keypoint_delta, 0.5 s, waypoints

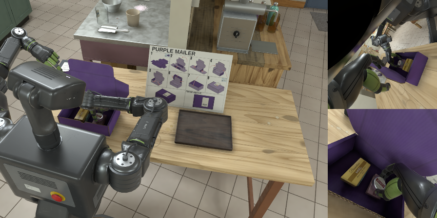R -270 1002 966, 1 100 0, 18 0 98, 37, tips 17 21 125, 23 74 125, 7 71 129, -10 42 56, -22 42 51. L -467 836 1088, 55 83 0, -61 41 68, 55, tips 15 -12 124, 24 -82 125, 7 -82 125, -10 -40 67, -21 -39 59. Base. Camera 1051, 3 70 71, 100 -5 0

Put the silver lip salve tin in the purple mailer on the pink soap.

R500500500498501490502501510t500493500i500508500m500509499r500500501l501499501 L500500500502498497497502503t500500500i500501500m500500501r500500501l500500500 B500500500
